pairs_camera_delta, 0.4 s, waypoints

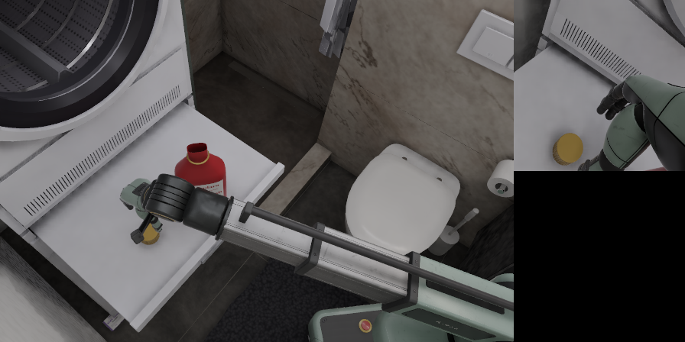R -254 101 918, -4 53 85, -75 -58 32, 72, tips 15 3 125, 21 90 126, 4 90 125, -12 91 122. Camera 951, 4 -53 -85

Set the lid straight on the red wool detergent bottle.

position x=-13 y=+36 z=+48 grip=-5 thumb thumb_x=+0 thumb_y=+3 thumb_z=+0 index index_x=+0 index_y=-1 index_z=+0 middle middle_x=+0 middle_y=-2 middle_z=+0 ring ring_x=+0 ring_y=-3 ring_z=+0
